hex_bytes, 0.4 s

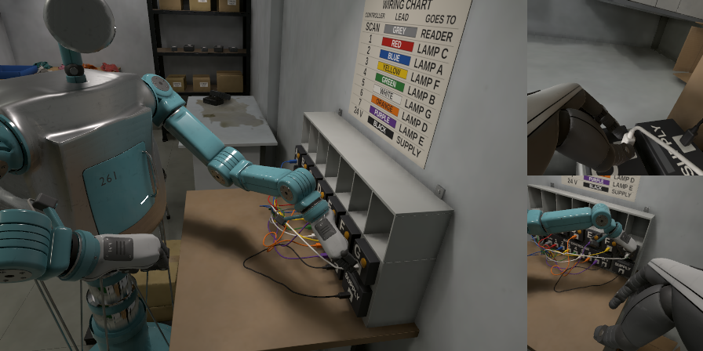R -190 404 430, -5 86 51, 97 -8 23, 16, tips 16 25 125, 15 69 126, 7 44 74. L 218 526 581, 62 78 13, -21 0 98, 5, tips 18 -32 124, 17 -59 126, 7 -45 63. Base. Camera 692, 1 46 89, 100 -3 0

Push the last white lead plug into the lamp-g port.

800800800800800800D4C8008008008008008008008008008D8A264AC8DAA256DFD487DF8608027E47767F8800813861800800800
